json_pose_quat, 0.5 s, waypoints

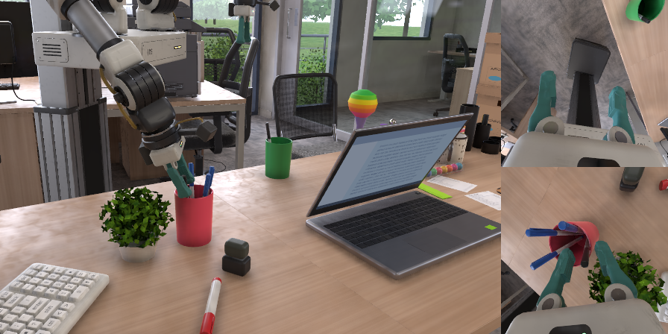R 386 -490 879, 29 26 -92, 20 -96 -20, 28. L 351 120 1106, 0 0 -100, 0 -100 0, 72. Camera 651 -1212 1171, -19 93 -32, 98 21 3
{"right": {"position": [0.386, -0.490, 0.879], "rotation": [0.118, -0.977, -0.084, -0.159], "gripper": 0.028}, "left": {"position": [0.351, 0.120, 1.106], "rotation": [0.001, -1.000, 0.000, 0.001], "gripper": 0.072}}

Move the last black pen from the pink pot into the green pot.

{"right": {"position": [0.386, -0.491, 0.889], "gripper": 0.000}, "left": {"position": [0.350, 0.120, 1.106], "rotation": [0.001, -1.000, 0.000, 0.000]}}
